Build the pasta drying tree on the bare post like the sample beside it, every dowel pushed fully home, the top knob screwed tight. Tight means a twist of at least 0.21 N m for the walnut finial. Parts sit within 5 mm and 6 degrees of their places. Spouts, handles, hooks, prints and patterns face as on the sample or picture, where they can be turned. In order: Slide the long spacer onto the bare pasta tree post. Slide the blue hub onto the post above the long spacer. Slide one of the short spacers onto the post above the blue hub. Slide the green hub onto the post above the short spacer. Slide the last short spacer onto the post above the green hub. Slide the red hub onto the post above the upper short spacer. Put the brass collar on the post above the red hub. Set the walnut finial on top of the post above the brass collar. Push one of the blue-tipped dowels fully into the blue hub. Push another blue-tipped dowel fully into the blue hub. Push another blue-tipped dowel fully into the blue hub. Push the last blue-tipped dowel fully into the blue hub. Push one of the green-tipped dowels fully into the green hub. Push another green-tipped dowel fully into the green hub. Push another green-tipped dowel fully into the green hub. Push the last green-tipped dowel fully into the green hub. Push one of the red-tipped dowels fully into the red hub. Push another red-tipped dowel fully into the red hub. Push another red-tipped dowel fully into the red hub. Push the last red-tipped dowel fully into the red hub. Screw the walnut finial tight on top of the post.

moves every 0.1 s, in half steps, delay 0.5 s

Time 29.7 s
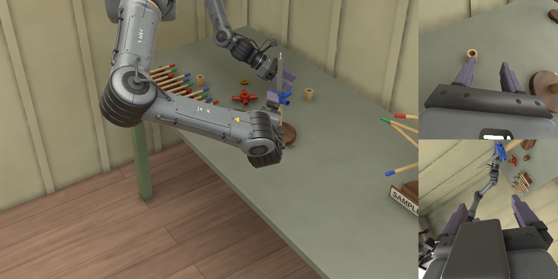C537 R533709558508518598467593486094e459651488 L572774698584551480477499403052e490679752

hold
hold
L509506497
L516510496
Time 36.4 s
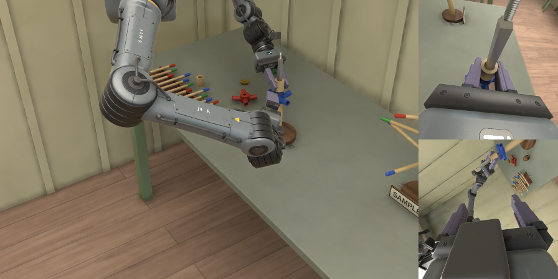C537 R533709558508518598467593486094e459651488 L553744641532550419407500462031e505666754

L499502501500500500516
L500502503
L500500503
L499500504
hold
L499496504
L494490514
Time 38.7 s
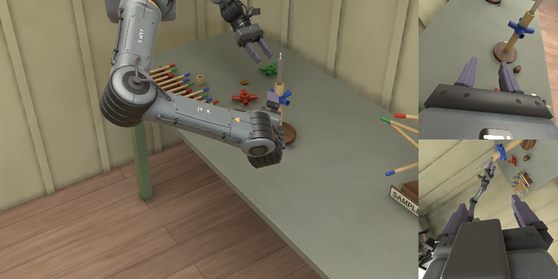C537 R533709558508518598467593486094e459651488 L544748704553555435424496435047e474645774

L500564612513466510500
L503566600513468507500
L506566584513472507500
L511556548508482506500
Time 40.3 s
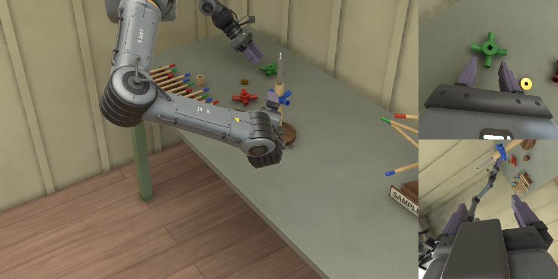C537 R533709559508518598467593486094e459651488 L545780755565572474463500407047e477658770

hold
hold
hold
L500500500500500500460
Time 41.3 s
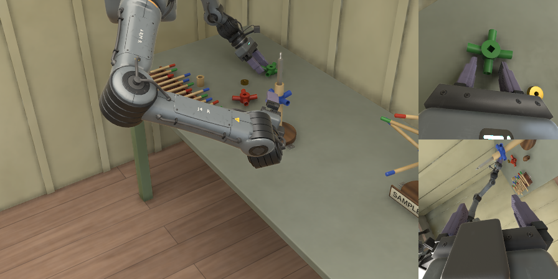C537 R533709558508518598467593486094e459651488 L548788754565572474463500407047e481666765

hold
L500496500
L500484500
L501468499
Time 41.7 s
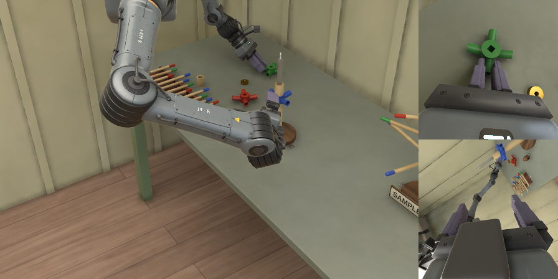C537 R533709558508518598467593486094e459651488 L548788754565572474463500407017e481666765

L502448490497508500500
L505432473496518499500
L509428446493536498500
L511430420489554497500
L513428404486564497500
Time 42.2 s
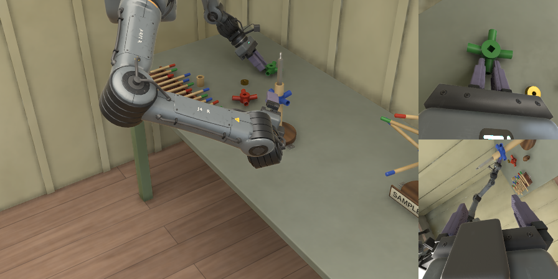C537 R533709558508518598467593486094e459651488 L548785753565572475463500407017e480662767

L511426400486568497500e533466502
L511424397486570500500e544470496
L510422398487570501500
L507422401489566503500
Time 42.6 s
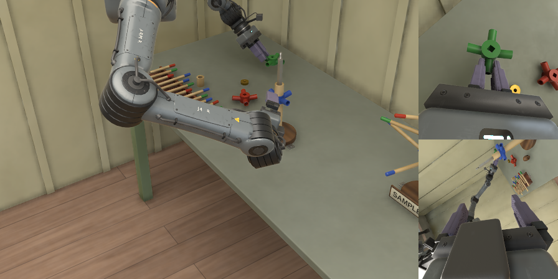C537 R533709559508518598467593486094e459651488 L550769742556569455440497420017e479651772

L506424405491562503500
L506424405494558503500
L506422405496554501500
L503424408499548501500
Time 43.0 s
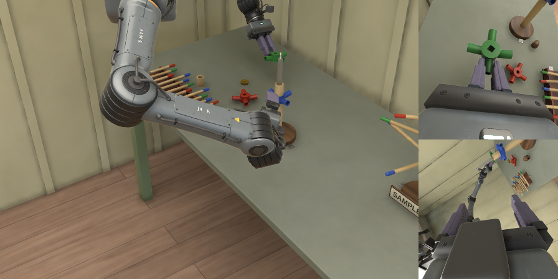C537 R533709559508518598467593486094e459651488 L552753720525563427408491461017e487644771

L501426410503542500500
L500426408504536496500
L501426410506530494500e550460465
L501426410506524492500e544458468
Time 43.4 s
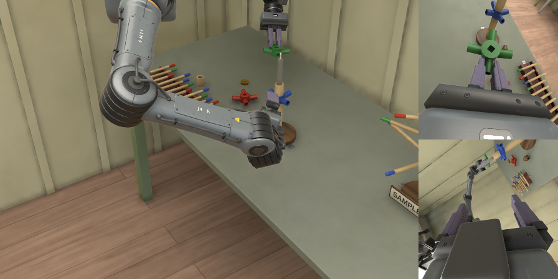C537 R533709559508518598467593486094e459651488 L553736699491560420401489504017e502639766

L501428410506520489500e537458467
L500434414506518489500e537464467
L501444421506516489500e536472465
L505466434504512490500
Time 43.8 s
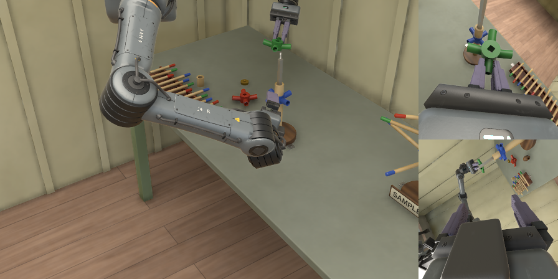C537 R533709559508518598467593486094e459651488 L553719679471563428405491531017e515631759

L506488449502506493500
L505508465500502494500
L503518475
L502514484
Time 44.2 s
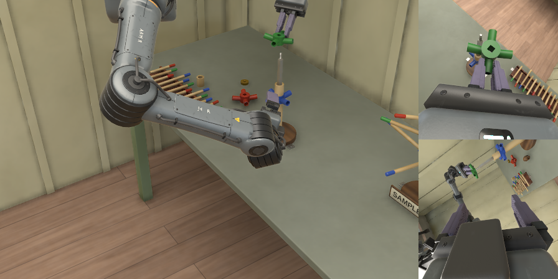C537 R533709558508518598467593486094e459651488 L554705660467569436410497544017e523623751

L501504496
hold
hold
hold
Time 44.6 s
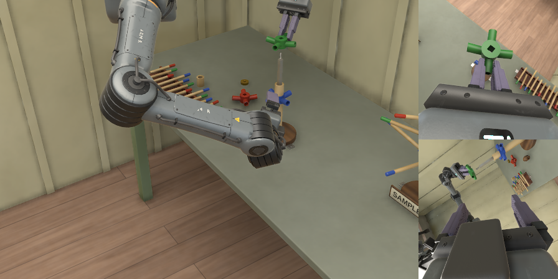C537 R533709559508518598467593486094e459651488 L555706651468572438411500547017e528623746

hold
L500510500500502500500
L500520500
L500526500
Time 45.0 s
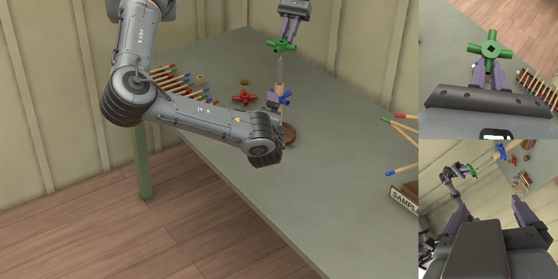C537 R533709558508518598467593486094e459651488 L555706651468572438411500546017e528624745

L500530500
L500532500
L500530500
L499532501
L500538500
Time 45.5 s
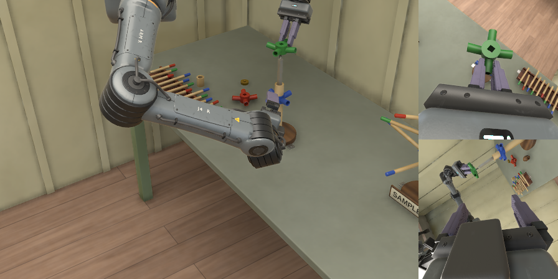C537 R533709558508518598467593486094e459651488 L555710651467572438412500547017e529625744

L500556500
L500568500
L500566500
L500556500
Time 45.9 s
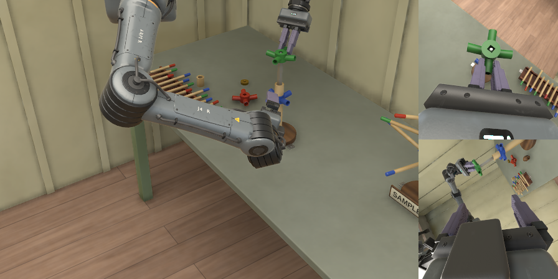C537 R533709559508518598467593486094e459651488 L555718651467572438412500547017e530629743

L500540500
L500524500
L500512500
hold
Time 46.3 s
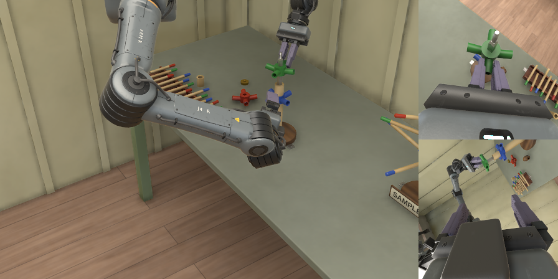C537 R533709558508518598467593486094e459651488 L555732651467571438412500547017e532636739

hold
L500502500501500499535
L501500501
hold
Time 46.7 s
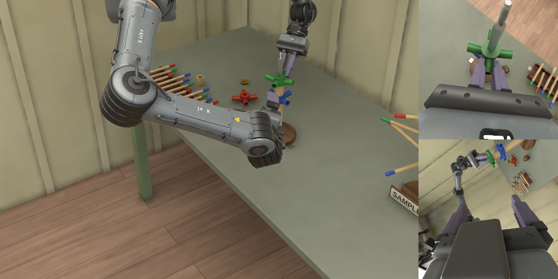C537 R533709559508518598467593486094e459651488 L555737651467571438412500547017e533640737

L501498501
hold
L500494503
L503482509
L507470516
L508458523499498501500
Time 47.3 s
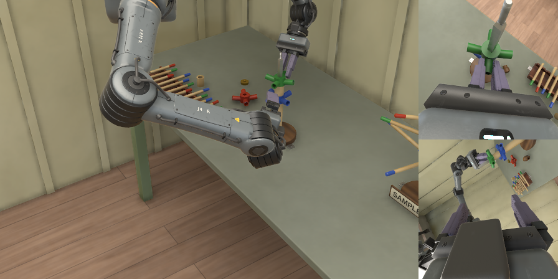C537 R533709558508518598467593486094e459651488 L555737651467572438412500547029e533639737

L500454525493494504500
L474476525482484507500
L447500520469474511500
L420516521455462513500
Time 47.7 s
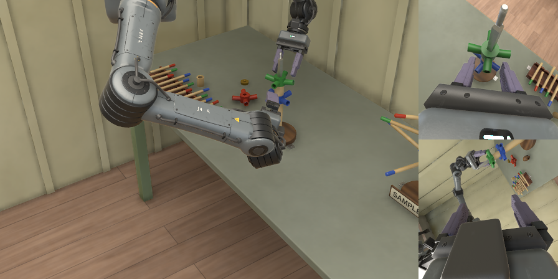C537 R533709558508518598467593486094e459651488 L556733653468572438412501547052e532637739

L408522526446452513500
L408522531446450511500
L416520534449452505500
L424524537455452499500
